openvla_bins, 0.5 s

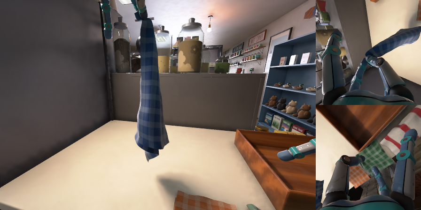R 310 105 195, 7 87 50, -25 50 -83, 26, tips 0 -20 123, 90 0 114, 0 20 123, -96 0 109. L -31 -188 251, 36 48 80, 40 69 -60, 0, tips 0 1 123, 75 0 122, 0 -8 126, -83 0 119. Base. Head 14 14. Camera 321, 0 -97 -25

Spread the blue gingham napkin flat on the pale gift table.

128 128 128 128 128 128 53 128 128 128 128 128 128 128 128 128 128 128 128 128 128 128 128 128 128 0 128 128 128 128 128 128 128 128 128 128 128 128 128 128 128 128 128
